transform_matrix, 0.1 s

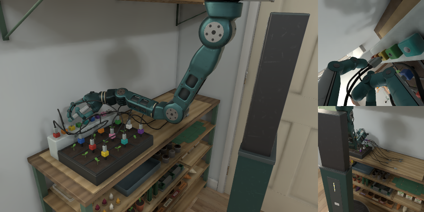R 633 168 1013, 43 74 -51, -86 18 -47, 24, tips 0 -18 148, -18 -11 99, -19 11 152. Base. Camera -101 779 1476, 41 -82 -41, -89 -46 3
matrix: 0.259 -0.863 0.435 0.633 -0.643 0.182 0.744 0.168 -0.720 -0.472 -0.508 1.013; gripper: 0.024; thumb: 0.000 -0.018 0.148; index: -0.018 -0.011 0.099; middle: -0.019 0.011 0.152
base: 0.000 0.000 0.000

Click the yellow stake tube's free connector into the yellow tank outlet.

matrix: 0.259 -0.863 0.434 0.633 -0.643 0.181 0.744 0.168 -0.721 -0.472 -0.507 1.013; gripper: 0.023; index: -0.019 -0.010 0.100
